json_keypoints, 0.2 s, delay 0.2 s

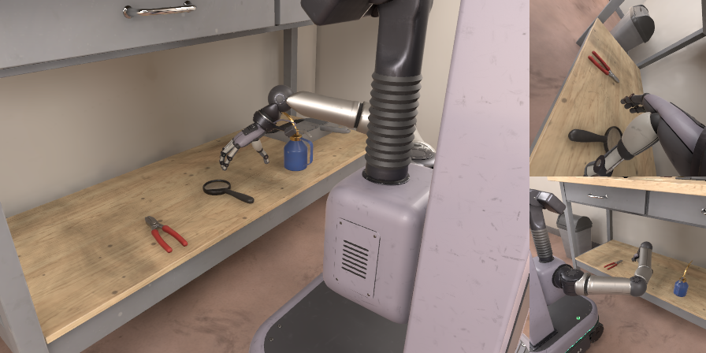R 544 -207 119, 12 -5 -99, 51 86 2, 81, tips 13 -19 98, 18 98 99, 4 99 100, -11 99 97. Camera -202 554 592, 60 -67 -43, -75 -66 -2
{"arm": {"points": [530.0, -200.4, 238.3, 518.2, -249.8, 118.5, 569.9, -163.5, 120.1], "thumb": [13.1, -19.4, 98.3], "index": [17.7, 98.2, 99.4], "middle": [3.6, 98.7, 100.2], "ring": [-11.0, 99.3, 97.2]}}

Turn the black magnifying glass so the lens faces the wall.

{"done": true}
